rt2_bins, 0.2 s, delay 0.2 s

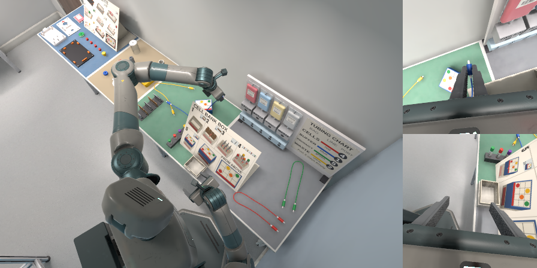R 251 183 963, -10 62 -78, 97 23 5, 104. L 589 469 1065, 34 7 -94, 8 -100 -4, 13. Camera 190 -171 2148, 17 42 -89, 85 -52 -8

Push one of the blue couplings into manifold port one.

0 128 128 128 128 128 128 47 139 102 95 126 127 138 255
